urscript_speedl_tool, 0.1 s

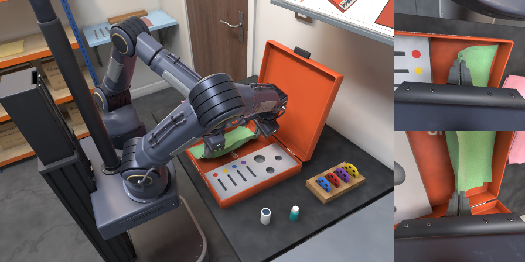R 157 673 748, -8 92 37, -42 -37 83, 2. L -29 672 661, -15 98 10, -42 -16 90, 2. Base. Camera 725, -7 65 76, 99 10 0

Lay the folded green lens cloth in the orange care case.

speedl(in_tool([0.005, -0.089, 0.027, -0.28, 0.01, -0.02]), a=5) # right
rq_move(255) # right
speedl(in_tool([-0.006, -0.082, 0.049, -0.32, 0.00, 0.01]), a=5) # left
rq_move(255) # left
set_base([0.000, 0.000, 0.00])
